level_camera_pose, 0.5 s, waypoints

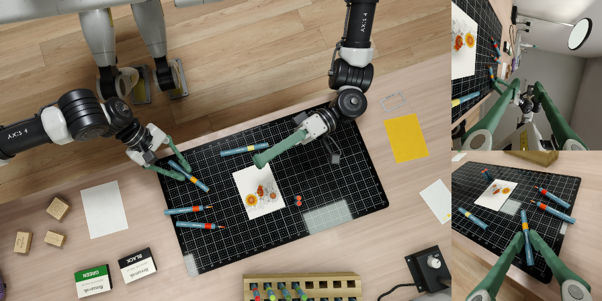R -123 871 64, 57 69 -45, -62 0 -79, 12. L 81 739 82, -85 -1 -53, 1 -100 0, 32. Camera 899, 0 99 14, 100 0 0
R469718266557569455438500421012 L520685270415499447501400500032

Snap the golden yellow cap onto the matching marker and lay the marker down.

R469718266557569455438500421052 L521684271415499448501400500072
